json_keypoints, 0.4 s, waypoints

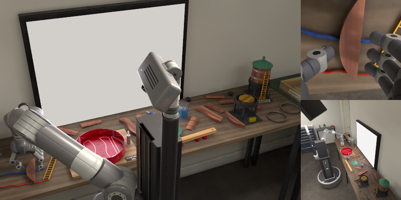R 353 -520 54, -5 1 -100, -99 13 5, 54, tips 0 -40 175, 30 38 178, 0 38 178, -30 38 178. Base. Camera 352 933 1226, -35 -78 -51, -91 40 1
{"arm": {"points": [359.0, -521.2, 173.9, 390.1, -525.2, 52.3, 316.5, -515.7, 55.9], "thumb": [0.0, -40.0, 175.4], "index": [30.3, 37.6, 178.0], "middle": [0.0, 37.6, 178.0], "ring": [-30.3, 37.6, 178.0]}, "base": [0.0, 0.0, 0.000]}

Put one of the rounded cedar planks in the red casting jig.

{"arm": {"points": [358.7, -521.7, 148.9, 390.7, -526.1, 27.3, 316.2, -516.5, 30.7], "thumb": [0.0, -40.7, 175.5], "index": [30.3, 37.1, 178.0], "middle": [0.0, 37.1, 178.0], "ring": [-30.3, 37.1, 178.0]}}
